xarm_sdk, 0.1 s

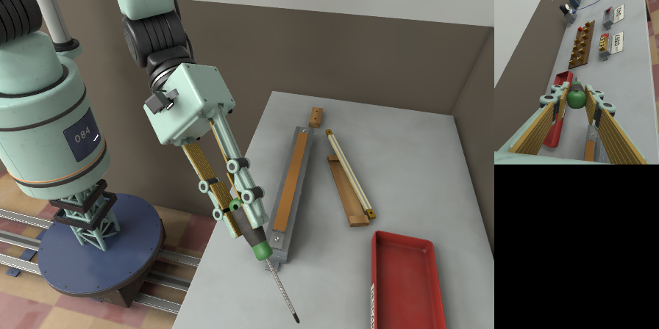R 721 -325 183, 63 -57 -53, -68 -7 -73, 32. Camera 815 -641 600, -20 70 -68, 96 27 -1
arm.set_servo_cartesian([721.3, -324.5, 182.8, -126.1, -26.0, -114.8])
arm.set_gripper_position(156)

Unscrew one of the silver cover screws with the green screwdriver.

arm.set_servo_cartesian([730.6, -316.8, 207.9, -131.0, -5.6, -127.1])
arm.set_gripper_position(1)
